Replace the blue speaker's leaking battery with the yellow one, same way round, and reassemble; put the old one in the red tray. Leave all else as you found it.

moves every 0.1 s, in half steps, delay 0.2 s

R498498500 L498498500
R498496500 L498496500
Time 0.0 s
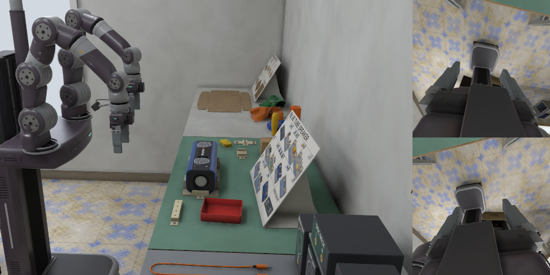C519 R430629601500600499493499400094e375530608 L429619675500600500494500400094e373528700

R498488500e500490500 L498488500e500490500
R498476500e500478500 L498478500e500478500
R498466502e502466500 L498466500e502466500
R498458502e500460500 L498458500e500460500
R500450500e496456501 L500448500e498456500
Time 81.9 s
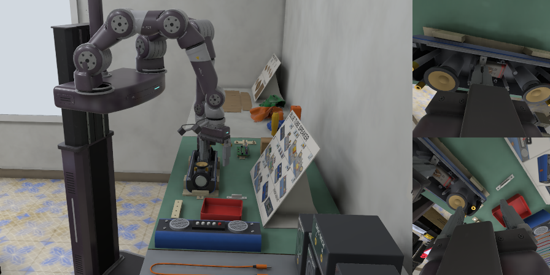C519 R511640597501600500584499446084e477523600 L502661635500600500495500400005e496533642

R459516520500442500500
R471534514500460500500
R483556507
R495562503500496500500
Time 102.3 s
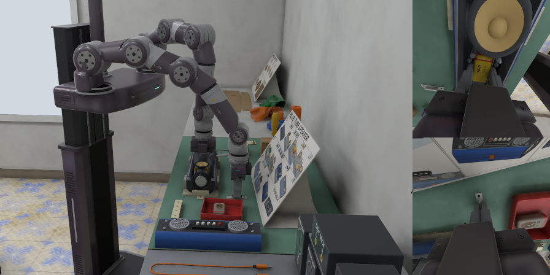C519 R532668586500600500494500400005e485560595 L501664630500600500400500505037e497536635

L498498501500500500509
hold
hold
L498490501
L498470501
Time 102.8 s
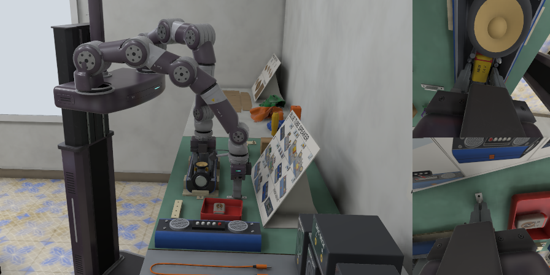C519 R532668586500600500494500400005e485560595 L501664630500600500400500505046e497536635

L498446501
L499424503
L507422508500490500500
L525444520500466500500
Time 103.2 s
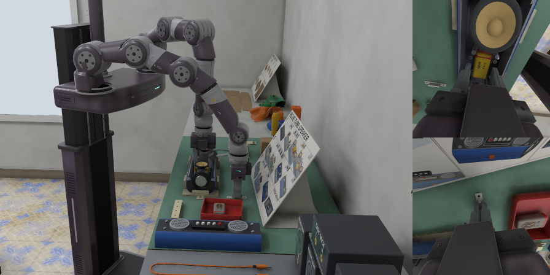C519 R532668586500600500494500400005e485560595 L501660630500600500400500505046e496531636

R498490501 L542472531500444500500
R500470500 L556492540500432500500
R499450503 L561502544500426500500
R497434504 L560508547500424500500
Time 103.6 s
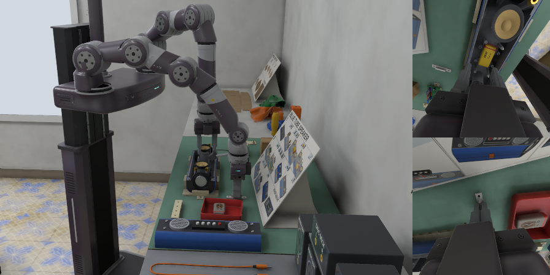C519 R532668586500600500494500400005e485559595 L506647634500600500401500484046e497520643

R489426513 L560512547502424499500
R474424528 L559512545502424499500
R462426546 L561512544500424500476
R450430559 L562510546500424500500
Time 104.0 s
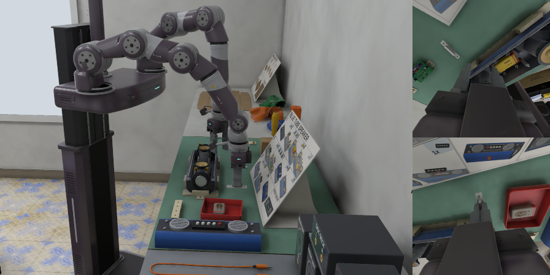C519 R531656587501600500494500400005e485547595 L519648642500600500423500436046e506522652

R442438569 L559512545502426499500
R437452576 L554514541501430497500
R433470581 L542520531501442497500
R430486584 L524530519501468497500
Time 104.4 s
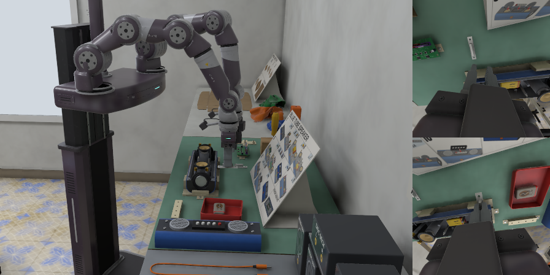C519 R522642599501600500494500400005e480529602 L532651651499600500468500405022e514526661

R431500582 L510530506
R435520577501500502500 L501518502
R447540561 L497504499500500500500
R467562536
